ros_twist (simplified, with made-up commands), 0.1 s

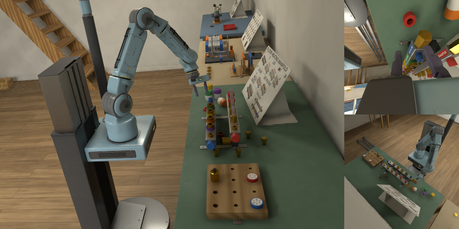R 424 231 924, 20 -32 -93, 95 31 9, 43. Base. Camera 538 -1337 1591, -15 89 -44, 99 11 -11

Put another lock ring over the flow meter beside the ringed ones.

twist: {linear: {x: 0.031, y: 0.039, z: -0.131}, angular: {x: -0.22, y: 0.17, z: 0.52}}
gripper: {position: 0.043}
cmd_vel: {linear: {x: 0.000, y: 0.000}, angular: {z: 0.00}}
